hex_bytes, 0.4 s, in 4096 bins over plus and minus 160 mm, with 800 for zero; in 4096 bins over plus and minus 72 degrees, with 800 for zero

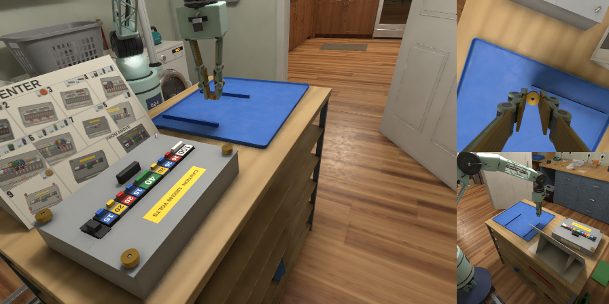R -76 297 806, 1 100 0, -97 0 25, 24. Base. Camera 1312, -5 55 83, 100 9 0

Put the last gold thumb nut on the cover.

BFAA4A7138047FB705FFF800800800
